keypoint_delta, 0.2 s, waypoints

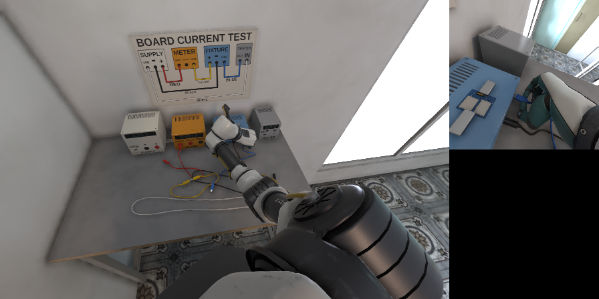R 93 657 623, -4 94 33, 99 0 13, 2, tips 18 34 106, 18 57 108, 7 45 63, -10 44 56, -22 42 51. Base. Head -40 49. Camera 685, 0 75 66, 100 0 0

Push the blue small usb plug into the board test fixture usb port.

R499499504505500500496500499t503516491i503485490m500500500r500500500l500500500 B500500500
